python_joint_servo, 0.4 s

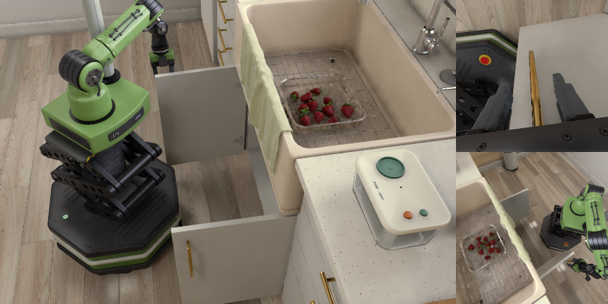R joints -87 75 43 79 60 29 113, -34 413 564, 19 -16 -97, 65 76 0, 56. Torso joints 22. Camera 1032 -670 1779, -38 55 -74, 82 57 1
arm.servo_j([-1.518, 1.317, 0.742, 1.379, 1.040, 0.501, 1.974])
arm.gripper.move(0.056)
torso.move(0.022)

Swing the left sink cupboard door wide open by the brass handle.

arm.servo_j([-1.514, 1.162, 0.787, 1.424, 1.083, 0.599, 1.959])
arm.gripper.move(0.094)
